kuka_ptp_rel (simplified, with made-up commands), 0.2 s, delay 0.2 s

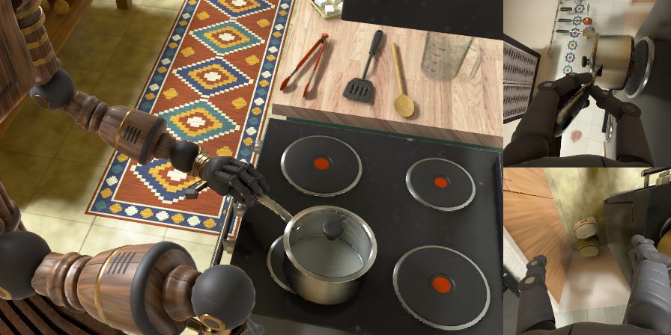R joints 53 0 61 0 -114 -90, 700 -237 1114, 0 0 -100, 0 100 0, 126, tips 0 -75 145, 23 74 147, 0 74 147, -23 74 147. L joints -5 4 81 -38 37 41, 601 173 1012, 89 -39 24, 23 -8 -97, 9, tips 0 12 143, 23 -2 141, 0 -14 146, -23 -1 142. Torso joints 917. Camera 843 -547 1977, -22 62 -76, 94 34 1

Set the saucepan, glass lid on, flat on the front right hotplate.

R: PTP_REL {A1 0.04, A2 -0.03, A3 -0.11, A4 -0.03, A5 0.05, A6 0.01}
L: PTP_REL {A1 0.01, A2 0.04, A3 -0.30, A4 -0.28, A5 -0.38, A6 0.22}
L: GRIP(0.0)
